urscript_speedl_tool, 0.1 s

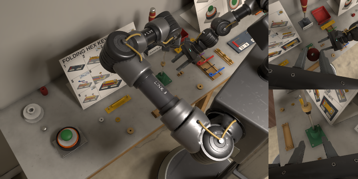R 224 1239 890, -69 66 -29, -39 0 92, 46. L 145 1012 837, 7 87 49, 99 0 -15, 31. Camera 1359, 0 86 51, 100 0 0

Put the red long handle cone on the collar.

speedl(in_tool([0.000, 0.000, 0.000, 0.00, 0.00, 0.00]), a=5) # right
rq_move(148) # right
speedl(in_tool([0.048, -0.003, 0.049, 0.00, 0.00, 0.00]), a=5) # left
rq_move(255) # left
